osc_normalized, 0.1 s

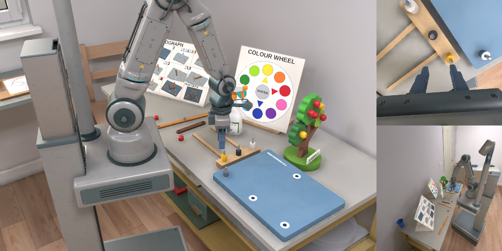R 370 7 86, -1 1 -100, -24 -97 -1, 40. Camera 2 -1087 852, 19 83 -52, 97 -25 -4

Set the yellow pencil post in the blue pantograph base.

[0.009, -0.026, -0.026, 0.001, -0.009, -0.006, 0.26]
